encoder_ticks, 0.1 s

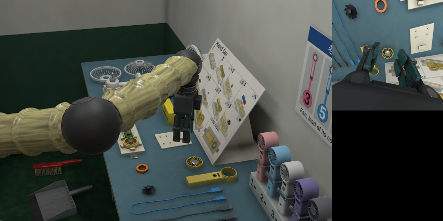R joints 145 61 35 106 -68 -80 -99, 673 -451 128, 0 1 -100, 77 64 0, 48. Torso joints 474. Base. Camera -120 -1375 929, 53 68 -51, 79 -61 2
3701,2744,2442,3255,1277,1133,924,48,474,0,0,2048

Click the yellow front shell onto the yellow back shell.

3683,2773,2446,3225,1246,1125,778,48,474,0,0,2048
